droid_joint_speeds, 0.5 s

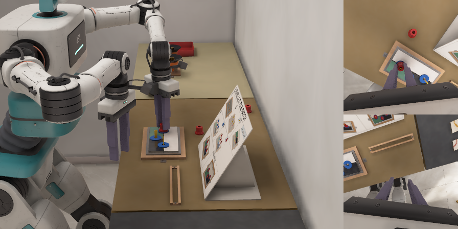R joints 94 58 -93 139 -88 89 -79, 295 -198 112, 0 0 -100, -33 -95 0, 51. L joints 91 41 -103 119 -97 79 -56, 379 146 45, 2 1 -100, 71 -70 1, 21. Torso joints 268. Base. Camera 577 -1612 822, -9 92 -39, 100 9 -1

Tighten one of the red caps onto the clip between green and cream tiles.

[0.00, 0.00, 0.00, 0.00, -0.01, 0.00, 0.00, 0.60, 0.04, 0.00, -0.06, 0.01, 0.01, -0.05, -1.90, 0.91, 0.003, 0.000, 0.000, 0.000]
